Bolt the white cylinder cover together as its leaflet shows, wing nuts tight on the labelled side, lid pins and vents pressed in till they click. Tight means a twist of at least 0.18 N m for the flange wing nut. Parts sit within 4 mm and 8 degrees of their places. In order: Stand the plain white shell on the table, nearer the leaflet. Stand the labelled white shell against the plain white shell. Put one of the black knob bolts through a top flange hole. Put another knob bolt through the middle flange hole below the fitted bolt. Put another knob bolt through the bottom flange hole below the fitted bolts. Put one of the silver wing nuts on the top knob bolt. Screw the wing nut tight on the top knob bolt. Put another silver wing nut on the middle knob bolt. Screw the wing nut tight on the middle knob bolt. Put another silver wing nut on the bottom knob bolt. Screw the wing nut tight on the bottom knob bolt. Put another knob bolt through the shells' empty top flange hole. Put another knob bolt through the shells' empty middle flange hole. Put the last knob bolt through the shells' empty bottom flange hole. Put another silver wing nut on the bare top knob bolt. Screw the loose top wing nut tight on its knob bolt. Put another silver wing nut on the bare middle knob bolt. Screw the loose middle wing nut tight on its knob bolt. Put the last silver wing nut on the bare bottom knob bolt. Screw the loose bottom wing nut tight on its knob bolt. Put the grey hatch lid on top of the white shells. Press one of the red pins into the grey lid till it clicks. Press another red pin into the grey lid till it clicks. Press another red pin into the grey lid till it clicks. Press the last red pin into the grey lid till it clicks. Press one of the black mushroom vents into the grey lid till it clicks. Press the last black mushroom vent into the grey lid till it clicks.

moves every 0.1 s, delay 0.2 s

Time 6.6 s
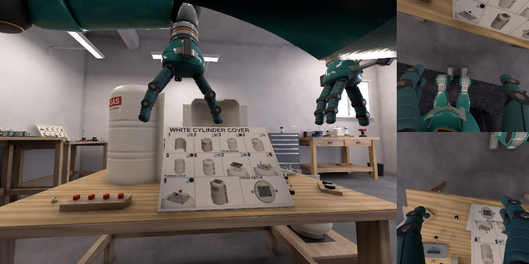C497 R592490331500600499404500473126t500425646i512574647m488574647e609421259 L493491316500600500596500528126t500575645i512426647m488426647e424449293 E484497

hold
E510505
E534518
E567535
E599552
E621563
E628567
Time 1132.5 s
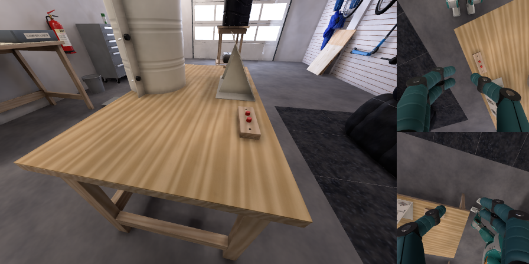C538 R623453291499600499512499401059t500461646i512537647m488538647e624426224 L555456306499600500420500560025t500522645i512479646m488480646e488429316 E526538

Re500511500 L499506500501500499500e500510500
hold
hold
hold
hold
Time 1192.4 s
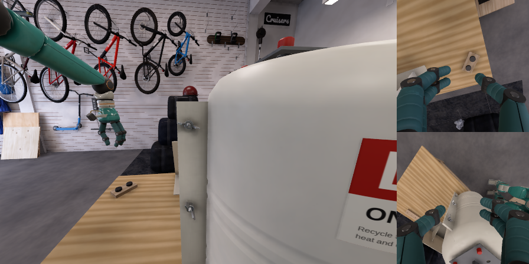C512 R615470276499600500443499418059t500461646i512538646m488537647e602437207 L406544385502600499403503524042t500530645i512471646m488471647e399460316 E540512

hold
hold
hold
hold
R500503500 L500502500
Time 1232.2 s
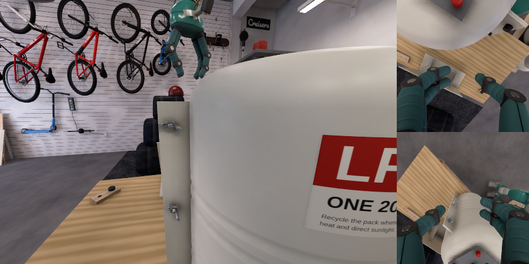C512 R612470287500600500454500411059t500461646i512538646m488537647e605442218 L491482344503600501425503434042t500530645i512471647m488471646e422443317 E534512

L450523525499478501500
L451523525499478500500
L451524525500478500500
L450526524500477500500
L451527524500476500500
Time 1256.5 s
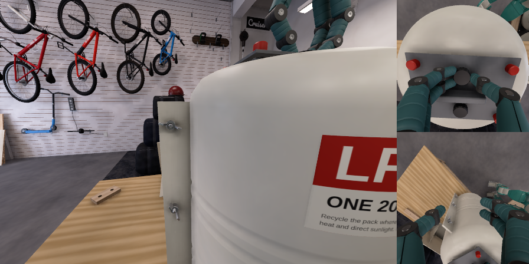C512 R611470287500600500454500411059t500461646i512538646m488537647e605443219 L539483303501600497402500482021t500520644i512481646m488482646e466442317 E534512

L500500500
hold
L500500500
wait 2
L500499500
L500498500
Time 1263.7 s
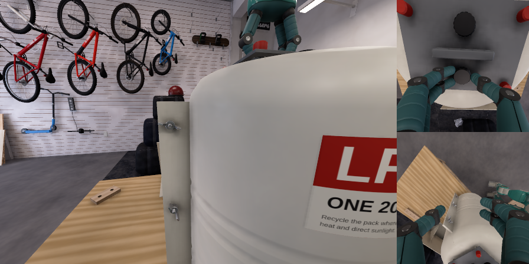C512 R611470287500600500454500411059t500461646i512538646m488537647e605443219 L535483322500600497402500482026t500522645i512479647m488479646e462441317 E534512

Lt500507500i500492499m500492500
hold
Li500499500
L500498500
L500494500
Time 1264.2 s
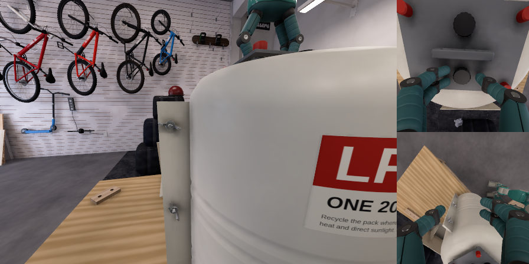C512 R611470287500600500454500411059t500461646i512538646m488537647e605443219 L535483322500600497402500482044t500531645i512470646m488470647e462441317 E534512

L500487500
L500482500
L499476500
L496473499
L486476497e490486496
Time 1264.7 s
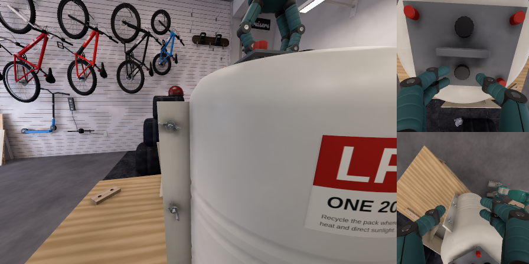C512 R611470287500600500454500411059t500461646i512538646m488537647e605443219 L535478322500600497402500482044t500531645i512470647m488469646e463439316 E534512

L474484496e476484498
L463489494e462487500
L455493492e455491501
L452496492
L453496492500500501500
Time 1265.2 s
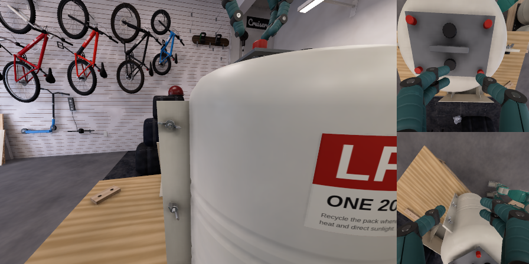C512 R611470287500600500454500411059t500461646i512538646m488537647e605443219 L525467320501600497402500482044t500531645i512470647m488469646e453432315 E534512

L455496492
L457496492
L467497494
L478498496
L490499498
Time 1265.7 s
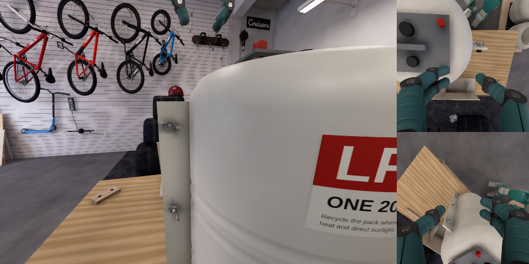C512 R612470287500600500454500411059t500461646i512538646m488537647e605443219 L499464315500600497402500482044t500531645i512470647m488469646e429432314 E534512

hold
L500500500
hold
hold
hold
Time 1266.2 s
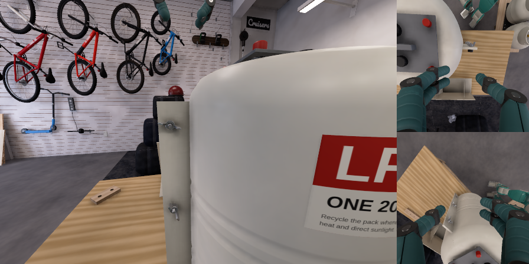C512 R612470287500600500454500411059t500461646i512538646m488537647e605443219 L493464314500600497402499482044t500531645i512470647m488469646e423433313 E534512

hold
hold
hold
hold
hold
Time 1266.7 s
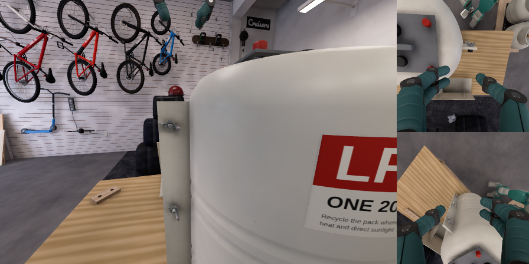C512 R611470287500600500454500411059t500461646i512538646m488537647e605443219 L493464314500600497402499482044t500531645i512470647m488469646e424433313 E534512

hold
hold
hold
hold
hold
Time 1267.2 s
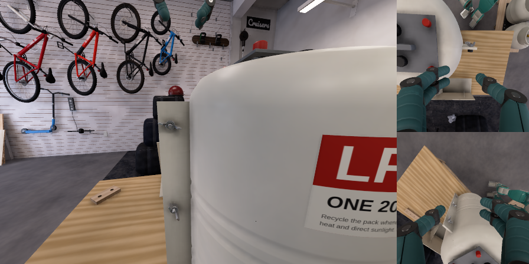C512 R611470287500600500454500411059t500461646i512538646m488537647e605443219 L493464314500600497402499482044t500531645i512470647m488469646e424433313 E534512

done
